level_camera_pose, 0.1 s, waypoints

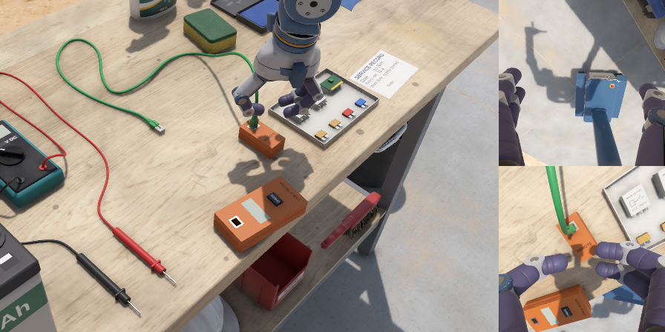R 92 588 668, -7 99 12, 95 3 32, 27, tips 0 -23 129, 12 21 131, -12 21 131. L 76 448 -6, 0 100 0, -7 0 100, 126, tips 0 75 145, 12 -74 147, -12 -74 147. Camera 663, 7 73 68, 100 -10 0
R523647417493599512595503532027t500500500i500500500m500500500 L519612248500600500493500600126t500500500i500500500m500500500

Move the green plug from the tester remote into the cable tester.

R520650420491599512594504534027t500500499i500501500m500501500
